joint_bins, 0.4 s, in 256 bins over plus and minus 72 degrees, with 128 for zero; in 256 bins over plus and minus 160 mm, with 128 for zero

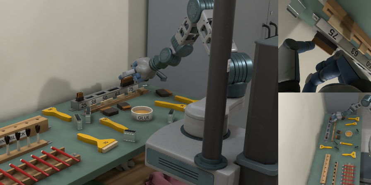R joints 84 -58 41 107 -25 -23 -109, 658 -298 87, 87 1 -49, 4 100 9, 77, tips 0 -47 157, -15 0 128, 0 50 158, 23 0 97. Torso joints 568. Base. Camera -535 1012 615, 62 -72 -33, -75 -66 2

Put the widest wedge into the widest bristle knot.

94 128 98 141 176 175 207 123 128 128 128 128 128 128 128 128 128 128 128 128 128 128 128 128
